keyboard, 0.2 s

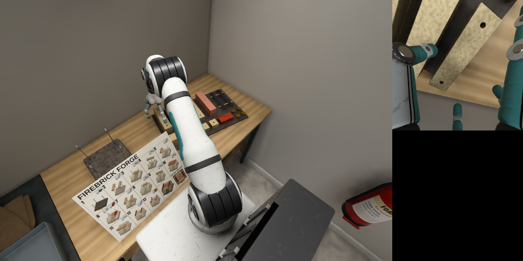R -225 773 744, 0 100 0, -99 0 -15, 122, tips 0 -61 146, 112 -37 130, 44 60 147, -42 58 147, -112 -37 130. Base. Camera 900, 0 80 61, 100 0 0

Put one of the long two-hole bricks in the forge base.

> d42 f7 w14 q11 x1 thumb 0 1 0 index 0 0 -1 middle -1 -2 0 ring 1 -1 0 little 0 0 -1
